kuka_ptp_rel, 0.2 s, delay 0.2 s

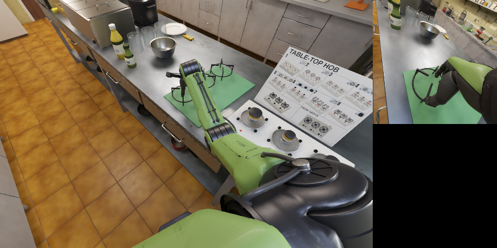R joints 38 13 72 -75 28, 681 -289 109, 6 10 -99, 87 -50 0, 41, tips 15 8 125, 15 85 125, 6 43 75, -10 40 66. Torso joints 807. Base. Head -26 54. Camera 115 -32 672, 52 -25 -81, -44 -90 0

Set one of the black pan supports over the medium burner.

PTP_REL {A1 -0.29, A2 -0.10, A3 -1.14, A4 1.43, A5 0.07}
